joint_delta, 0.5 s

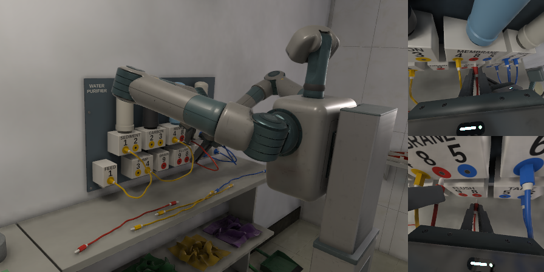R joints 107 33 -124 124 -131 50 -65, 616 -91 110, 50 26 -83, -1 -95 -31, 13. L joints 105 23 -102 118 -116 61 -68, 616 -46 220, 50 -36 -79, -1 -91 41, 14. Torso joints 725. Camera -341 969 590, 63 -74 -25, -75 -66 6

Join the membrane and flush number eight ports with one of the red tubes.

R498499499495496494491487 L500502500496502498495486
